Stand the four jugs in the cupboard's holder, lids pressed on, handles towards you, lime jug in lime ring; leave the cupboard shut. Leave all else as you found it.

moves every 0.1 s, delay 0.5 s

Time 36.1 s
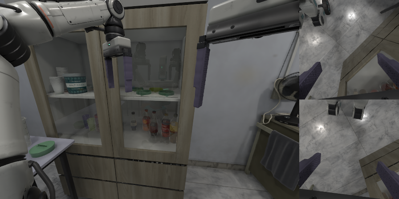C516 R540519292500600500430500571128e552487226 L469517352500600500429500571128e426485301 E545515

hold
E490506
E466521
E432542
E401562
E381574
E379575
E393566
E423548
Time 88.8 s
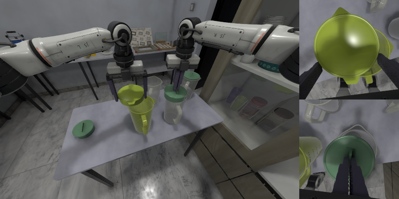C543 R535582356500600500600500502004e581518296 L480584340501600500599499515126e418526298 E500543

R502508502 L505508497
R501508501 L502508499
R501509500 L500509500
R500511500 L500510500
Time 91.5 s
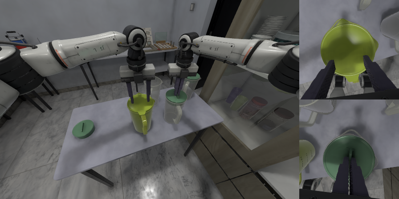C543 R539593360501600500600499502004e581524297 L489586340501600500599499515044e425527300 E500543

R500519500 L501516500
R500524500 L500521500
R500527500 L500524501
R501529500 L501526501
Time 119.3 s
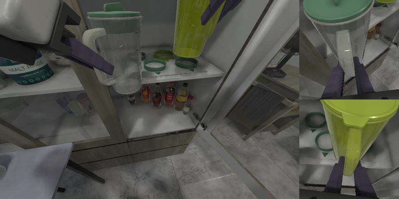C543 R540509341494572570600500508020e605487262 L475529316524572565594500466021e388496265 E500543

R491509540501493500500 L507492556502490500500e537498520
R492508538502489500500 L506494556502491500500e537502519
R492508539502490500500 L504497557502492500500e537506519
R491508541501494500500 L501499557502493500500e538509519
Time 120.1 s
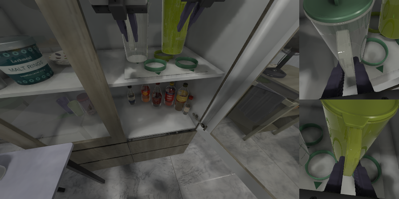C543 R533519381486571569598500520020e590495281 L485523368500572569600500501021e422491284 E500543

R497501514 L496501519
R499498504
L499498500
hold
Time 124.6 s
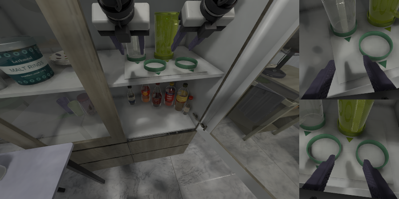C543 R533538360491570570599500512064e603496273 L483538351500570571600500500065e410493281 E500543

R502517487500509500500 L497515485499494500500
R501506496 L499505495
hold
hold
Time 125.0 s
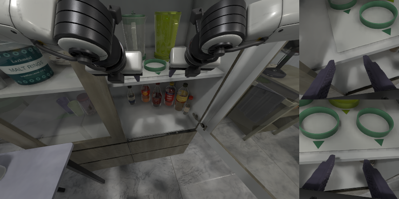C543 R533560345509571570599500488064e596495278 L479558334499570571600499503065e407497282 E500543

hold
hold
L501500500
L501501501
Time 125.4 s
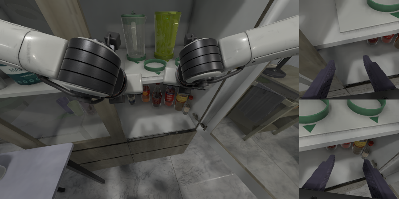C543 R534566340516570569597500477064e593495280 L477564329494571570600499510065e409497283 E500543

hold
L500500500
hold
hold
B499500503
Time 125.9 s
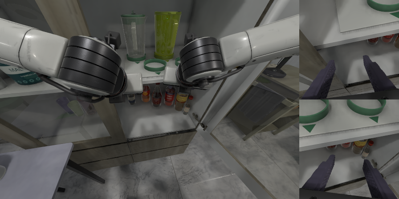C543 R534566340516571569597500477064e593495280 L477564329494571570600499510065e409497283 E500543

B496500511
B491500523
R498499499 L499500499 B486500536
R498499499 B482499547
B479499556
L499500500 B476498564
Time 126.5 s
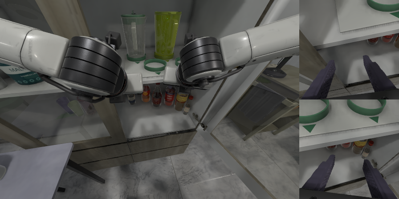C543 R534566340516571569597500477064e592495280 L477564329494571570600500510065e408497282 E500543

R499500500 B474498570
B473498573
B472498574
B472498574
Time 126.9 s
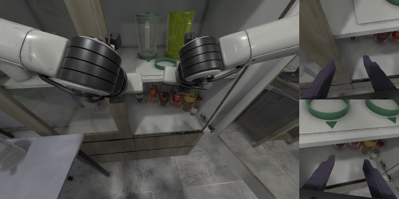C543 R533566340516571569597500477064e591495281 L477564329494571570600499510065e407497279 E500543

B474498571
B476499566
B478499559
B481499551
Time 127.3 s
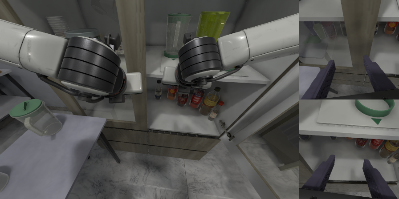C543 R533566341516571569597500477064e590495281 L477564329494571570600499509065e407497278 E500543

B485499541
L501500500 B489500530
R501501501 L501500501 B494500517
R502500500 L502500501 B498500507
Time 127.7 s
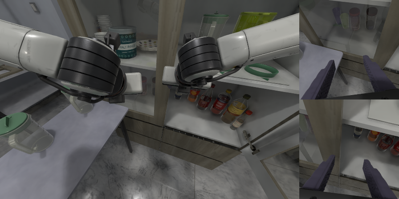C543 R533566341516571569597500477064e591495281 L477564329494571570600499509065e407497280 E500543

B503500508
B507500519
L498501501 B511500532
R498501501 B515501543
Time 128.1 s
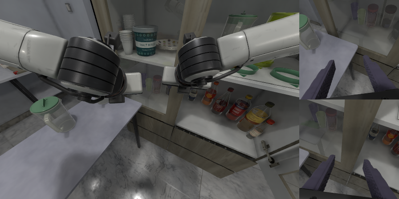C543 R533566341516571569597500477064e592495280 L477564329494571570600499509065e409497283 E500543

L499500500 B519501553
B521501562
R499500501 L499500500 B523501568
B525502572
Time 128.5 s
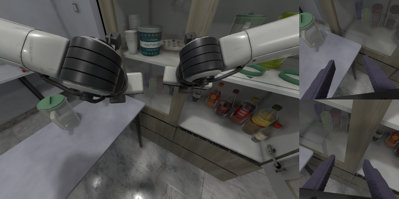C543 R533566340516571569597500477064e592495280 L477564329494571570600500510065e409497283 E500543

B526502574
B525502575
B525502573
B524502569
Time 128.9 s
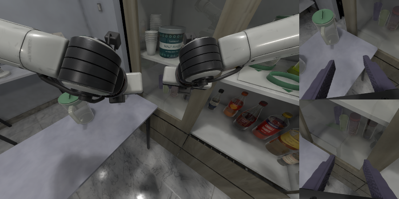C543 R533566340516571569597500477064e590495284 L477564329494571570600499510065e407497282 E500543

B522501563
B519501556
B516501547
B512501536
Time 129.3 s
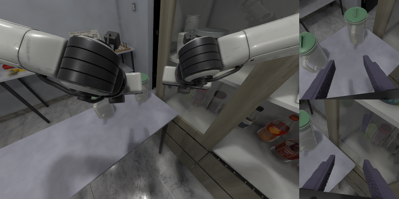C544 R533566341516571569597500477064e590495284 L477564329494571570600499509065e407497281 E500543

R501500499 L501500500e502497499 B508500524
Le503496499 B504500512
R502499499
hold
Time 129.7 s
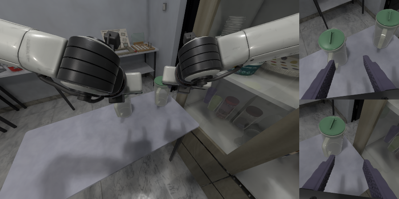C543 R533566341516571569597500477064e591495282 L477564329494571570600499509065e407497282 E500543

hold
L501500500
hold
hold
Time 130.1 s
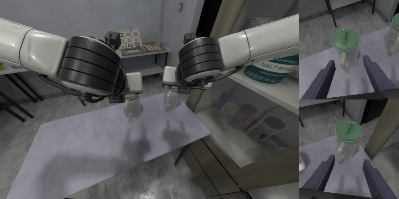C543 R533566340516571569597500477064e592495280 L477564329494571570600499509065e409496282 E500543

R499502501 L499502500
R497510504500502500500 L494512501500497500500
R494520509500504500500 L489525503500495500500
R489532515500506500500 L485536503500501500500
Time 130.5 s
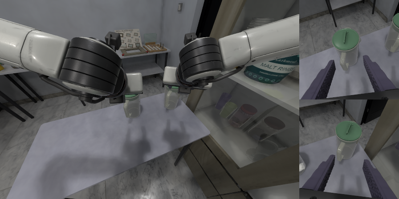C543 R533566340516571569597500477064e593495280 L478564329494571570600499509065e409496283 E500543

R486541518500509500500 L483543502500508500500e477524502
R485545520500510500500 L482546500500512500500e470527497
R487545521500510500500 L484546500500514500500e467531494
R491545522500509500500 L487546504500513500500e470532494
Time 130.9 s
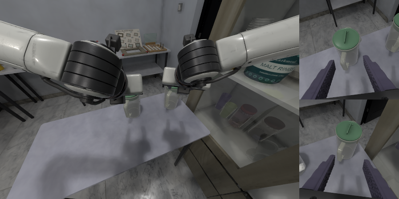C543 R532571343518571568597500474064e589497283 L475570330491571570599500513065e410499285 E500543

R495543524501507500500 L490544510500512499500e474536493
R500536522501505501500 L495537514500508500500e480536497
R504526518500503501500 L498527514500505500500e492525500
R504514510 L500513509
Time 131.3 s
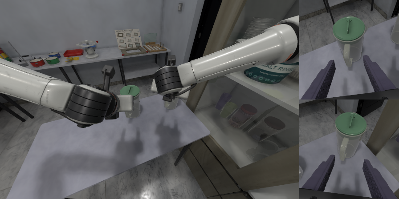C543 R527587350527571565593499462064e573508294 L469587330500571571600500500065e398511284 E500543

L500503503
R500499500501500500500
hold
hold
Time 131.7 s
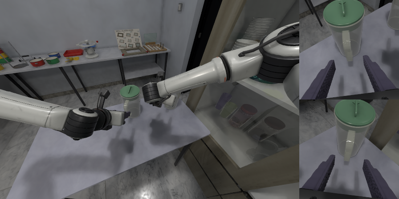C543 R526606360534571562588500452064e565520299 L465606335512571569599499484065e390525283 E500543

R505512511 L502511513
R510523522499500500500 L504523525e507518510
R513529526499501500500 L504529530500501501500e508527510
R513526524 L504527528e508523509
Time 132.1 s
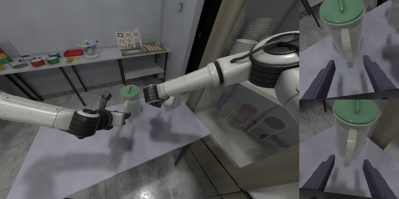C543 R526607361534570562588500452064e565521300 L465607336512571569599499484065e390525283 E500543

R510521518 L503521521e509513508
R507514513e506520501 L503514515
R503508506 L501507508
R502502502
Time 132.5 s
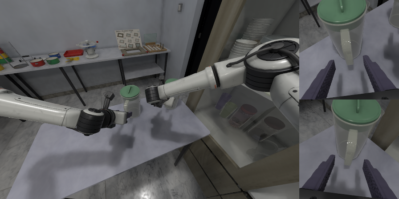C543 R529614367535571561587499452064e564528301 L466614343512571569599499484065e393532286 E500543

L500500500
R500500500500500500460 L500500500500500500460
R500500500500500500460 L500500500500500500460
R500500500500500500460 L500500500500500500460
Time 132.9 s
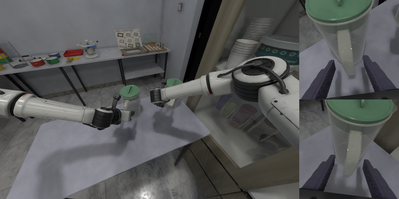C543 R533622375535571561587500451064e566535301 L467622352512571569599500483065e396536289 E500543

R500500500500500500460 L500500500500500500460
R500500500500500500468 L500500500500500500463
hold
hold
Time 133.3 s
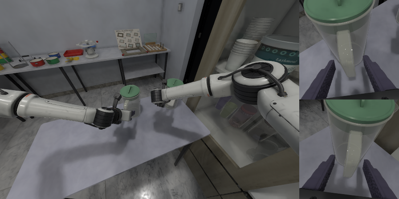C543 R533622375535571561587500451064e566535301 L467622352512571569599500483065e396536289 E500543

hold
hold
hold
R500481498500498500500 L499481500
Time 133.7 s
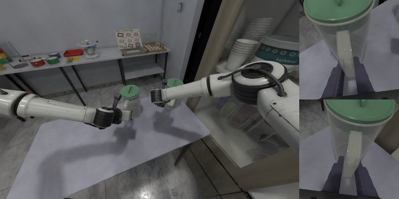C543 R533622375535571561587500451020e566535301 L467622352512571570599500483021e396536289 E500543

R499461494500495500500 L498462500500499500500
R497446488500493500500 L498446500e491467490
R496441482500492500500 L496440499e490463486
R496440477501491500500 L494438499e489464482
R495442472501491499500 L492439498501501500500e487469478
R495443469500491499500 L493439495501502500500e486473476
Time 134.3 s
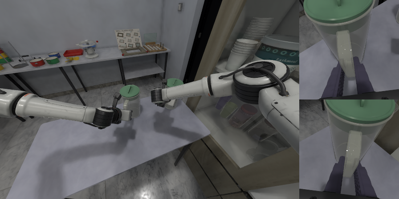C544 R533616374533571562589500454021e570529300 L467616352512571569599500483021e394532287 E500543

R495445466500491500500 L493440489501502500500e486475474
R497447464500492500500 L495442482e488477474
R499448462500492499500 L497444475e490479475
R501449460500492499500 L499447470e492481476
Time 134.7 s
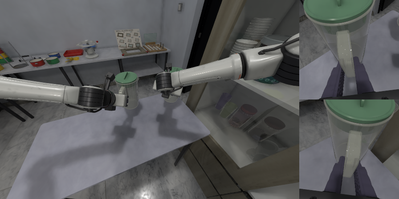C543 R531592365524571566594500466021e580512294 L465591352511571569599500484021e389516280 E500543

R503451458501493500500 L500449467e494482477
R504453457500493500500 L500450466e496482477
R506453457500493500500 L500450464500499500500e498482478
R507454456500493500500 L501451463e500483479
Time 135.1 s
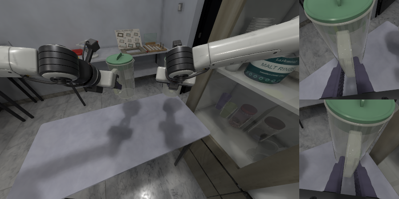C543 R529568350515571569598500479020e591498283 L462565345513571569598500481021e384506268 E500543

R508455455500493500500 L502452462501498500500e502482480
R509456454500494500500 L502453461e504484484
R510458454501494500500 L502455462500498500500e506487490
R509465461501495499500 L502462468e507490495
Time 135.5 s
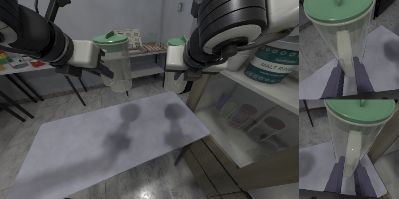C543 R531547332507571570600500491020e601490269 L462542330513571569598500481021e382498258 E500543

R507473471500496499500 L502471475e506493500
R503485484 L500484488e504496503
L500495498
hold
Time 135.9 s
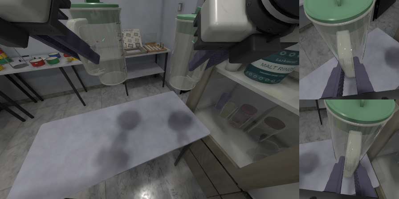C543 R534527312499571570600500501020e610488255 L462521313512571570599500483021e383491251 E500543

L500500501501499499500
hold
hold
R500499500
